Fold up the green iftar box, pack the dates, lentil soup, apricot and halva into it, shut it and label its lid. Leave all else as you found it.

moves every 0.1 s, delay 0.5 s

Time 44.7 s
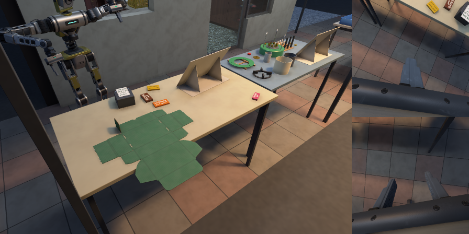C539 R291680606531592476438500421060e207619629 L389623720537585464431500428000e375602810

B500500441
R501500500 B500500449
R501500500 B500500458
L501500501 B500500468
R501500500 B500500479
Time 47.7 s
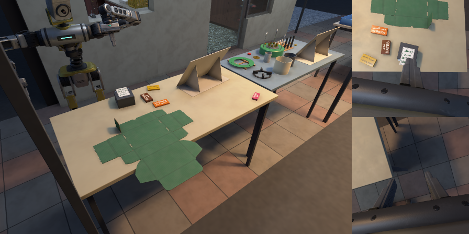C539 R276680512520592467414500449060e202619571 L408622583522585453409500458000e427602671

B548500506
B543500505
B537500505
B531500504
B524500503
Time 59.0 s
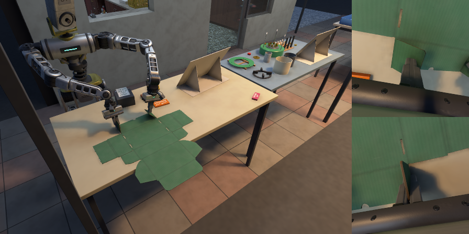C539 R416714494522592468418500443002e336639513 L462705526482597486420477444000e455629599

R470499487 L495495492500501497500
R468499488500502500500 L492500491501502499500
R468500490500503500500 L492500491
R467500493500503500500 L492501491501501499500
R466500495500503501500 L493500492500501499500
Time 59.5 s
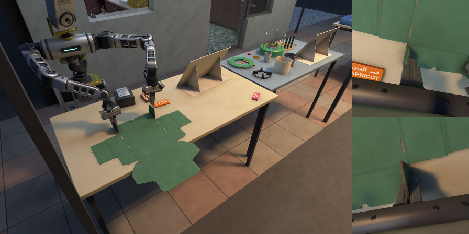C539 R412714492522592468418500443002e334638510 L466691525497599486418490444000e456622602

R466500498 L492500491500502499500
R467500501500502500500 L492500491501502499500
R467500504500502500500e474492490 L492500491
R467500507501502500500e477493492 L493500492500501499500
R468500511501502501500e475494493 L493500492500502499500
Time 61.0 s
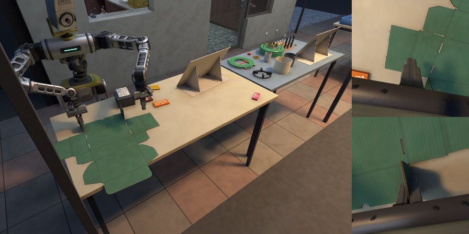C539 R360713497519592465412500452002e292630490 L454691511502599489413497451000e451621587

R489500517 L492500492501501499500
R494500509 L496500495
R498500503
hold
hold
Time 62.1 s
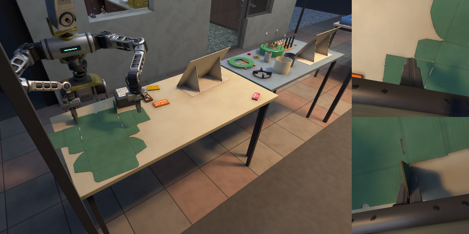C539 R346714514518592465411500454002e286633490 L449691504504600491411500454000e448620580

R502470481506500504500 L498522501503501501500
R503492463512500506500 L498521501503500501500
R504502454514500506500 L499513500
R504504454514500506500 L500504500
R503508455511500505500e500502500
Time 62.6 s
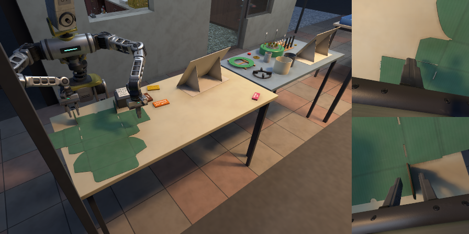C539 R346703514518592465411500454035e285625490 L448703505502600496411500454000e445626576

R503514454508500503500e505506499
R503517453506500502500
R502516453506500502500
R502516453506499502500
R502516453506499502500
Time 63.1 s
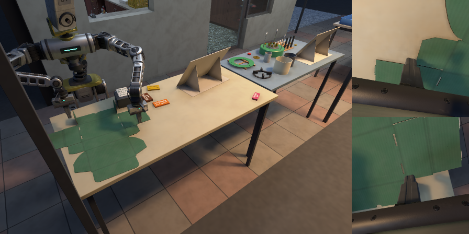C539 R347696496509598484411500454000e276619490 L447711505500600500411500454000e443631573

R501517456503500502500
R499516462499500503500
R499510477
R500503492
L500500500
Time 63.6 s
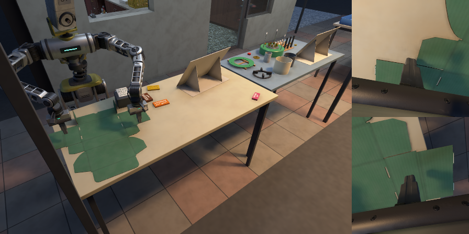C539 R349704470503600498411502454000e282625490 L447711505500600500411500454000e443631573

R500500500
R500502498 L501502499
R501507493 L504507495
R502513489 L506512492
R502514492 L504513493
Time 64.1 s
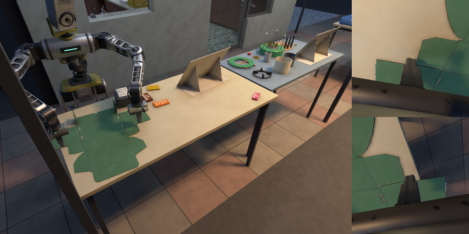C539 R350710455500600501411500454000e292631490 L447711505500600500411500454000e443631573

R502512498 L500512497
R502510500 L499510499
R502509501 L499510500
R501506501 L499506499
hold
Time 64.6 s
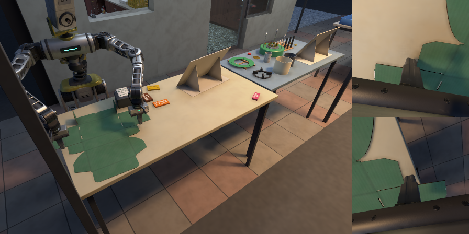C539 R350713452500600500411500454000e295634491 L449714503500600500411500454000e441633571

L500501500
L500501500
hold
R502500501 L497500498
R505499502 L495499496
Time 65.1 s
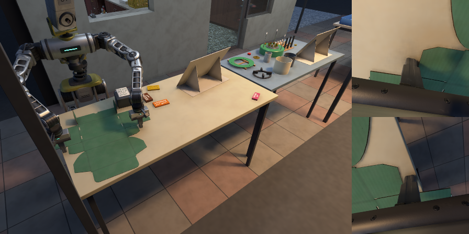C539 R351718452500600500411500454000e297637492 L449719503500600500411500454000e439637569

R507499503 L493499496
R506498502 L495497497
R504493502 L497493498
R504487502 L496487498
R505483503 L495483498
R506482503 L494482497
R508483504 L492483496
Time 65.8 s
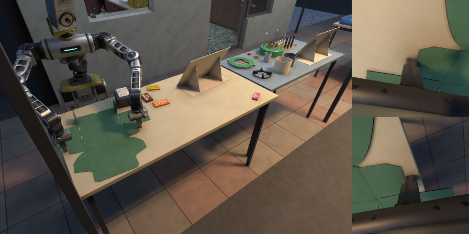C539 R353718452500600500411500454000e299637492 L447719501500600500411500454000e438637568

R507486504 L493486496
R498494500 L502495501
R489504495 L511504505
R488516494 L512516506
R493523496 L507522503
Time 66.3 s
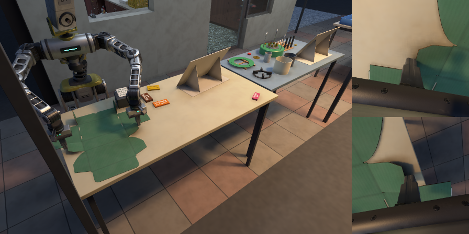C539 R354712453499600500411499454000e298633492 L446712501501600500411501454000e439633568

R498517498 L503517501
L501506500
hold
hold
R502505502 L498504499
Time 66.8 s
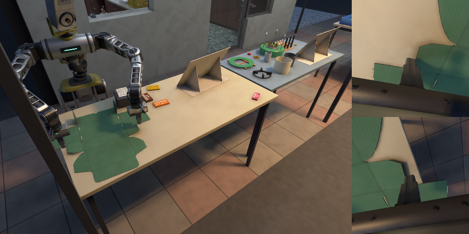C539 R352711452500600500411500454000e296633491 L448712502500600500411500454000e440633570

R505508503 L495506498
R507499504 L492499497
R508486504 L492487496
R509479504500500499500 L491480495499500501500
R512479506501500497500 L488479494498500503500
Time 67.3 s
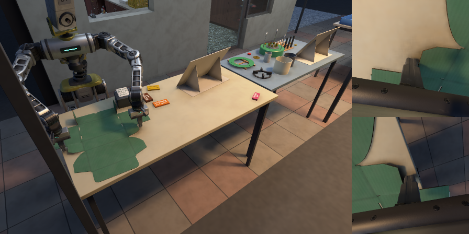C539 R351715452500600500411500454000e297635492 L448716502500600500411500454000e439635569

R516480508502500495500 L484480492498500505500
R519482510503500494500 L480483491498500506500
R522487511504500494500 L477487489497500506500
R524493512504500494500 L475493488496500507500
R525497512504500493500 L475497487496500507500
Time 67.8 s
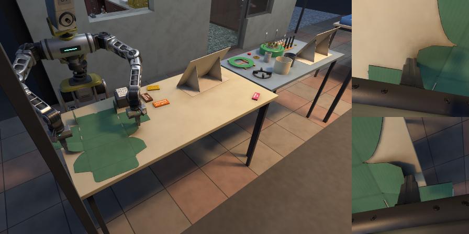C539 R354712453500600500411500454000e298634492 L445713501500600500411500454000e439633568

R526499513503500492500 L474499487497500507500
R526504513503500493500 L474504487497500507500
R526508513503500494500 L474509487497500506500
R524515512503500495500 L477515488497500506500
R521520510502500495500 L479519490497500505500
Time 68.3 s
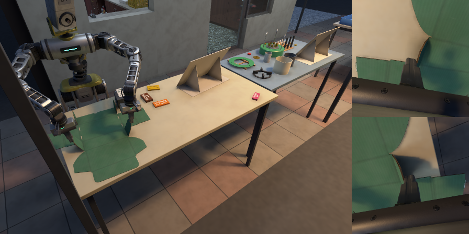C539 R364704458509599505412511455000e299631492 L436704496491599495412489454000e440630568

R515521507501500496500 L485521492498500503500
R509519505501500498500 L490520495
R505516503 L495516497
R502512501 L498511499
R501506500 L500506500
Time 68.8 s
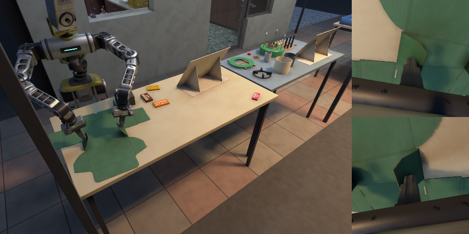C539 R378707465521597511414524455000e305635494 L422707489479597489414476455000e435635564

L500503500500500501500
hold
hold
R496489498499500501500 L505489502501500499500
R490474495499500502500 L510474505501500497500
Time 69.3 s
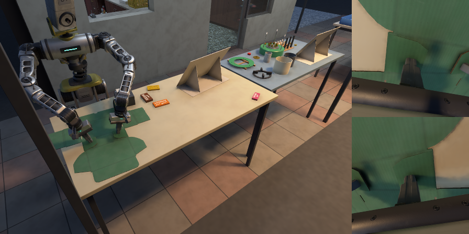C539 R383716468525596513415528456000e310641497 L417716486476596487415473456000e431641561

R484465492498500504500e485473490 L516464509502500495500e516473508
R482466492497500506500 L515466512503500494500e513472506
R492475486494500505500 L502476512503500494500e509479505
R504485481491500503500 L486486513503500494500
R509490478490500503500 L479491514504500494500
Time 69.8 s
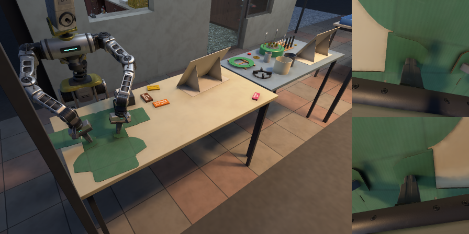C539 R382714468524596512414527456000e309640496 L417715486476596488415473456000e431640562

R509491478490501503500 L477493515504500495540
R505497480491501503500 L469501519503500495540
R501503481491501503500 L460510524502500495540
R498506481491501502500 L456515526502500495540
R498508483491501502500 L456517526503500496540
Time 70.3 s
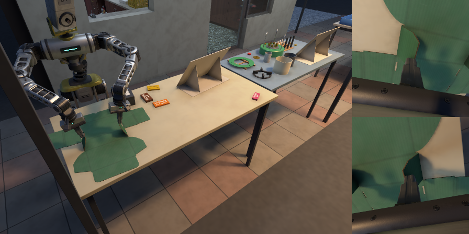C539 R377700461517599503413516454000e306629493 L420700492486599492412484455000e438628566

R498522491 L461522526503500497534
R499534500 L469528524502500498500
R499525502 L483527514
R500508500 L494522505
L499516500
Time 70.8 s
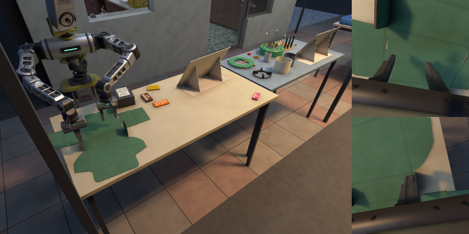C539 R380699450512598485412504454000e314629496 L401702503497600497411496454076e437624564

L500512500
L501510500
L501509500
R500500500
L501508500
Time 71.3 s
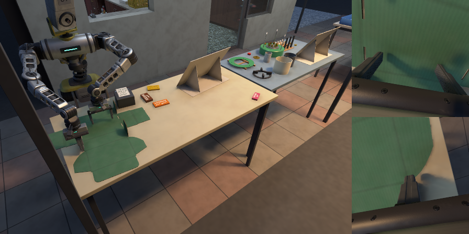C539 R379709448510598481411500454000e316635498 L388715513500600500411500454110e432630561

hold
hold
hold
hold
R501501499
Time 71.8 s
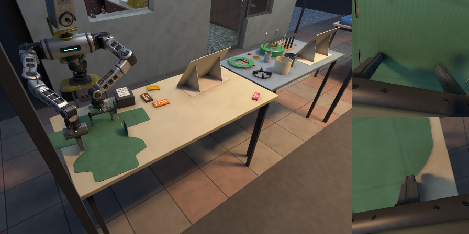C539 R379709448511598481411501454000e316635498 L387718513500600500411500454110e431632560

hold
R501502499
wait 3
R499500503
R497499507
R495494508499500500500
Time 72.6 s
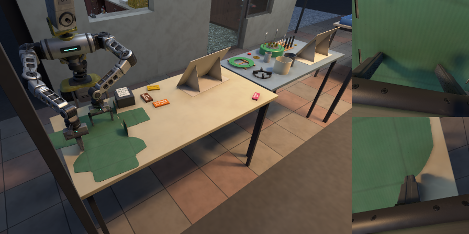C539 R379709448510598481411500454000e317635498 L387718513500600500411500454110e431632560

R495488508
R494484512
R493481515499500500500
R490481520495500498500
R488482524492500496500
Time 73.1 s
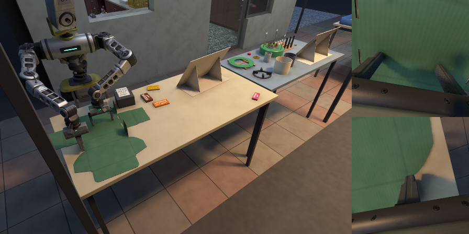C539 R378708450511597480411500454000e314634497 L387718513500600500411500454110e431632560

R486486528492500496500
R485491531492500496500
R485498532492499496500
R485504531493499496500
R486510527494500497500
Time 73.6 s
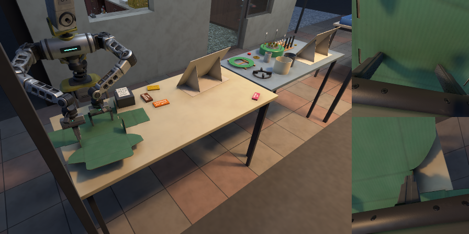C539 R374698458513595473411500454000e303624492 L387718513500600500411500454110e431632560

R488513523496501498500e493503499
R487507523503500501500e494498500
R485500526509500505500e493492501
R484497532512500506500e493491501 Le499501498
R482498539512500506500e493493501
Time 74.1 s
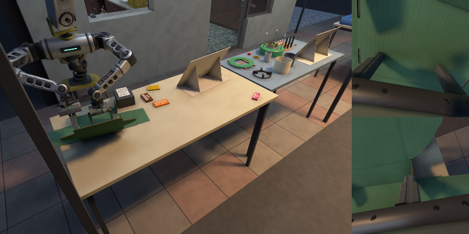C539 R366693473523587457412500453000e289615490 L387718513500600500411500454110e431632560

R480500540512500506500e494495501
R480502540512500506500
R480502540512500506500
R479501541512500506500
R479501541512500506500
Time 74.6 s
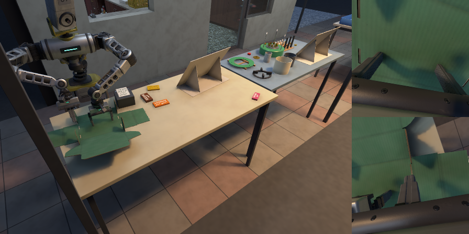C539 R358694489518592465412500453000e285613490 L387718513500600500411500454110e431631560

R480503541512500506500e500501500
R481511538510500506500e504505499
R483520534508500504500e507514499
R490532521505500502500e509521498
R498537506
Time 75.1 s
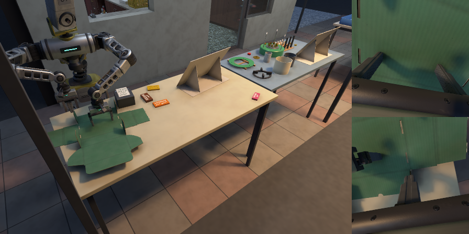C539 R346694511508599486412500453000e282612491 L387718513500600500411500454110e431631560

R502527495
R505511491
R506498488 L501509500
R507489486
R509482484500500500500
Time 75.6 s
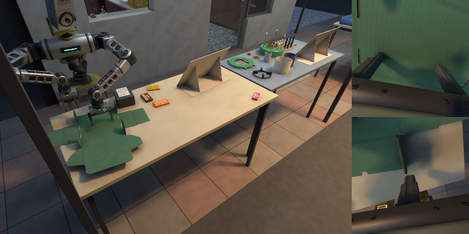C539 R337705528500600500412500453000e284617490 L387718513500600500411500454110e431631560

R510479481
R512479477500501500500
R514480473
R516485469500500500500
R517490467
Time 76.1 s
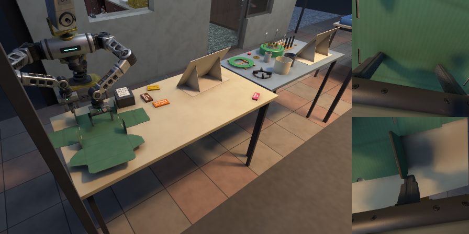C539 R339706524500600501412500453000e284620490 L388718512500600500412500453110e431631560

R518495465e506498500
R518500465e509500500
R516505468500500500500e511503500
R514508473
R511508479
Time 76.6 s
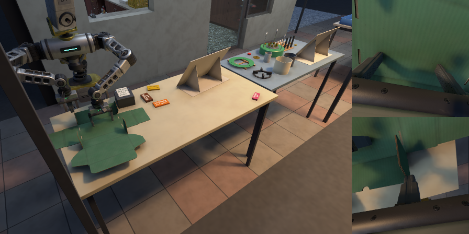C539 R345696513498600503412500453000e283615490 L388718512501600500412500453110e431631560

R507507486
R503505492
hold
hold
R501503498
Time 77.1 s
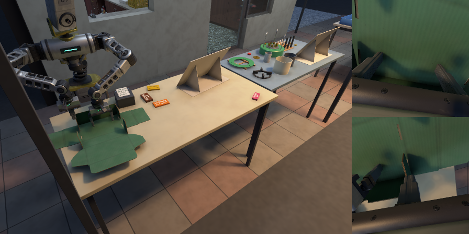C539 R354698497498600503412500453000e288616490 L388718512500600500412500453110e431631560

L500506502
L502491502499501500500
L505474501498501499500
L508466496496500499500
L508469495496500498500
L509473494496500498500
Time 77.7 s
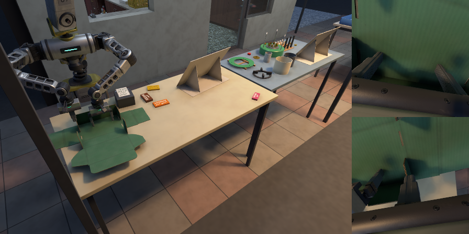C539 R355699495498600503412500453000e289617490 L388718512501600499412500453110e431631560

L512475494495500498500
L523476494492500496500
L535480495488500494495
L542490499486500493500
L543501502487500493500e520496528
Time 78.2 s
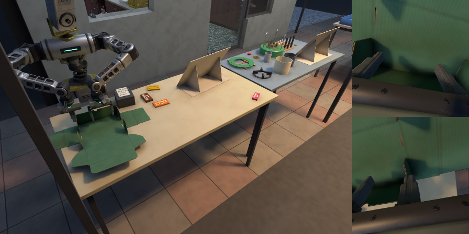C539 R355699494498600503412500453000e289617490 L391704511503600494411500454110e435623563

L538515503489500494500e516504523
L530527503492500496500e511513516
L517537502496500498500
L506539500
L501530500
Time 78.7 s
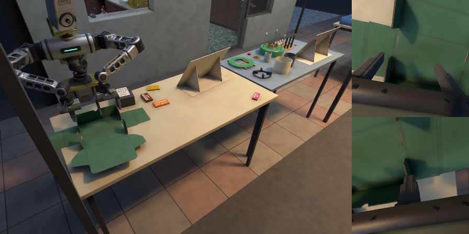C539 R355699494498600503412500453000e289617490 L407695510513596475411500454105e443616573

L500519500
R500502500500500500500 L499513500
L499511500
L500507500
hold
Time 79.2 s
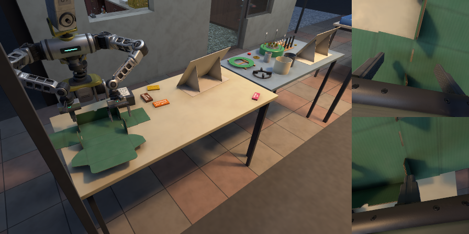C539 R355699494498600503412500453000e289617490 L418711511518592465411500454105e448624579

hold
hold
R507492490496501498500 L501505499
R514483478492501496500
R520485465491500495500
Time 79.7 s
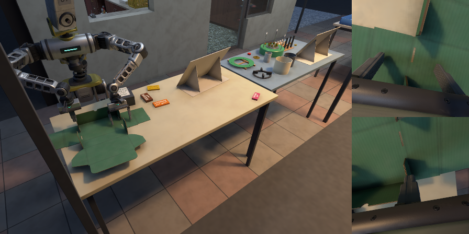C539 R355699494498600503412500453000e289617490 L418715511517592466411499454105e447627578

R523493456493500496500
R524498452494500497500
R525498451494500497500
R525498451494500497500
R525500451494500497500
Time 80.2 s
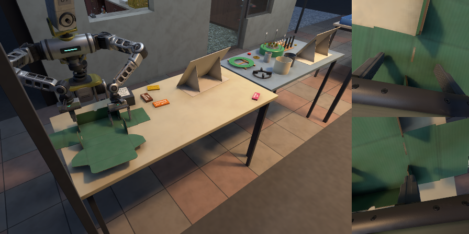C539 R359694488502600496411500454000e290615490 L418716511517593466411499454105e447627578

R523508456494500497500
R519517463495500498500
R511528479
R504534494
R498522505
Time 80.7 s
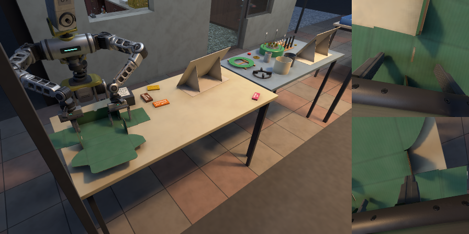C539 R372693462508598485411500454000e300619492 L418716511517593466411499454105e447627578

R494504511
R493491512
R494487513499500499500e484482493
R492484517495500498500
R489483522492500496500
